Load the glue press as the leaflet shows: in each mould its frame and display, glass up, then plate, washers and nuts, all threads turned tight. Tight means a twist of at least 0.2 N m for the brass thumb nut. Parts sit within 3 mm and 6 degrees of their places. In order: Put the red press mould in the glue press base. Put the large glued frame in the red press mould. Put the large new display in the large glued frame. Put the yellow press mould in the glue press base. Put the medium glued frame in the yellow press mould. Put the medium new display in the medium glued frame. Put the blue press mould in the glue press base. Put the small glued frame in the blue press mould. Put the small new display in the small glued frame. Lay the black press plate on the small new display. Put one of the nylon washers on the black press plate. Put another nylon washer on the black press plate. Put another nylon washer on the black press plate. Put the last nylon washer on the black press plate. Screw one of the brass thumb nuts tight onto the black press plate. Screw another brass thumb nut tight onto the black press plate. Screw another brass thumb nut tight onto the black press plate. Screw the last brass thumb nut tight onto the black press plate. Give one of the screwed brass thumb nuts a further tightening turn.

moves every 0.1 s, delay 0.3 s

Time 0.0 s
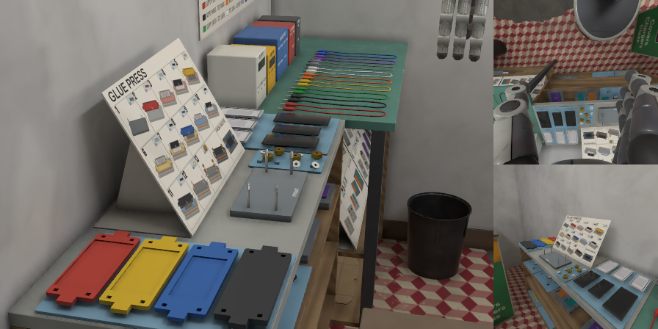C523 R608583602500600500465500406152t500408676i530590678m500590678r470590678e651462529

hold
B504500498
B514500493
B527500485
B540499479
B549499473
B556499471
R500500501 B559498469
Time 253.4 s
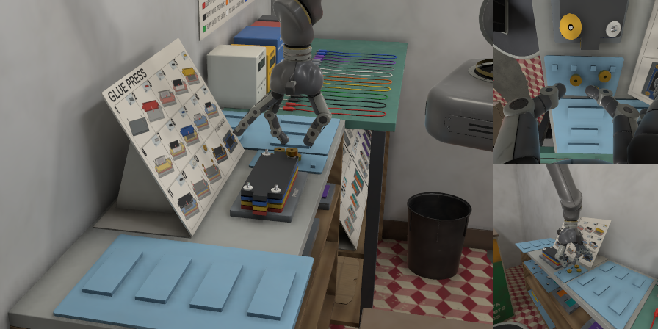C523 R525640611501600500404501528033t500471676i530624657m500527678r470625657e557485573

hold
hold
hold
R500500500
hold
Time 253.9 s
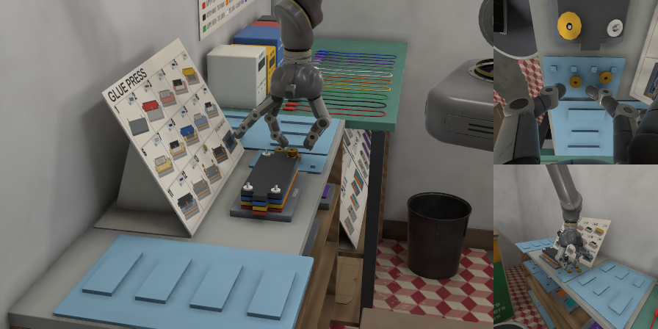C523 R525640611500600500404500528033t500471676i530624657m500527678r470625657e556485573

hold
R500509499
R499517499500500501500
R499518500
R500513500
R501507499
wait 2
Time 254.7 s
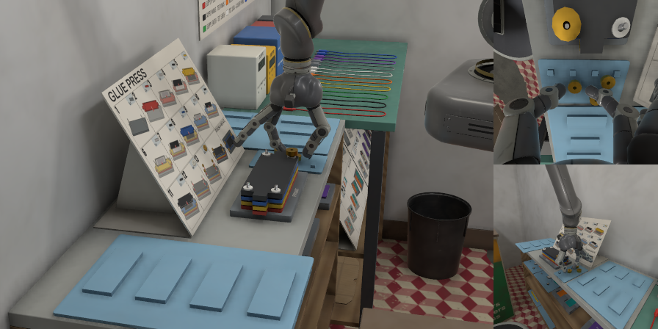C523 R524646611500600500404500528033t500471676i530624657m500527678r470625657e554489576

Rt500504500m500495500
hold
hold
Rt500504500m500495500
Rt500504500m500496500
Rt500504500m500496500
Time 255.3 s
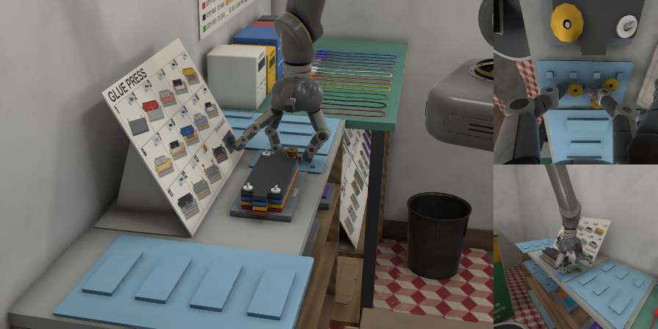C523 R525648610500600500404500528029t500472676i530624657m500524678r470625657e553490577

Rt500505500
Rt500501500m500499500
Rt500506498i500498502m500491497r500497502
Rt500511496i500496504m500483493r500493506
Rt500515495i500493506m500478491r500493506
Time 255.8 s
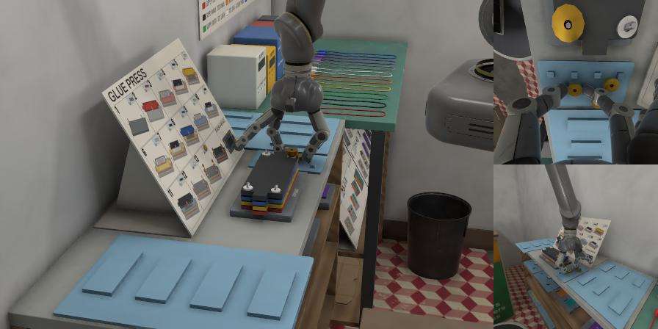C523 R525648610500600500404500528022t500475676i530624657m500520678r470625657e553490577

Rt500514495i500492506r500492506
R499496501t500515495i500492506r500492506
R499487501i500492506r500492506
R500479500500496500500i500492505r500492505
R500476499500488500500t500514495i500492505r500492505
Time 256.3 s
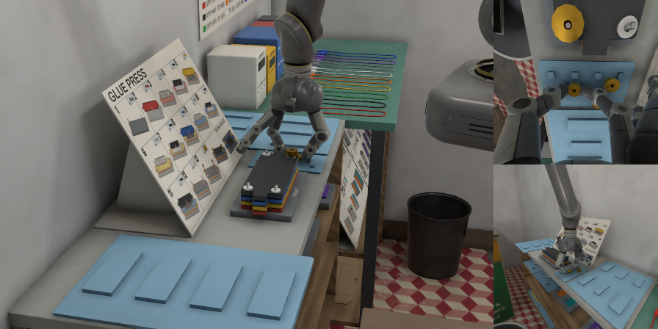C523 R525648610500600500404500528018t500475676i530617663m500517677r470615664e553490577

R498475495500479500500i500492505r500492505
R496472490500470500500t500513495i500492505m500481492r500492505
R493472482500462500500i500492505
R489478474500457499500i500492504r500497501
R487486470500455499500
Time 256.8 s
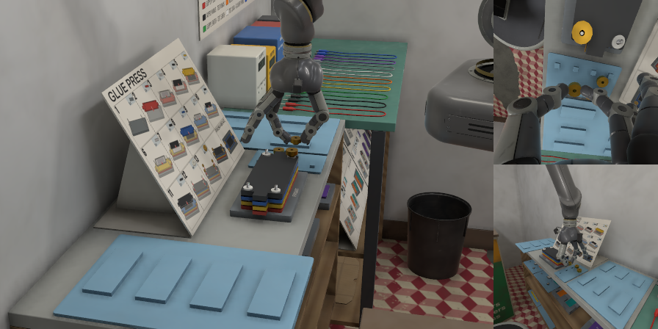C523 R524635609499600500400499504018t500476675i530605671m500518678r470604672e560483573

R486493468500455499500r500499500
R486498468500455500500i500498501r500497501e500498494
R486500468500455500500e498500495
R486500469500455500500r500496501e498501498
R487500469499455500500
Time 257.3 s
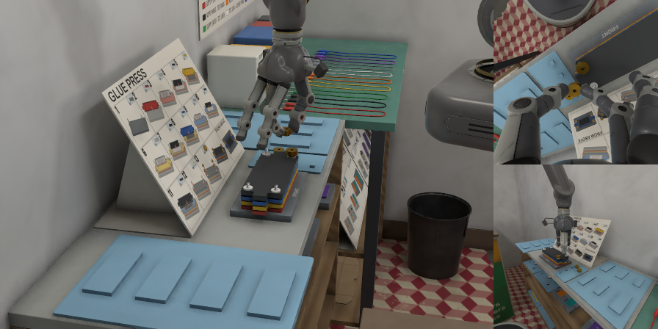C523 R517627594500600500432500427018t500476675i530596676m500518678r470599675e568476568

R487500469499455500500
R487500468500454500500
R486500466500454500500
R485500465500455500500
R485500465500458500500
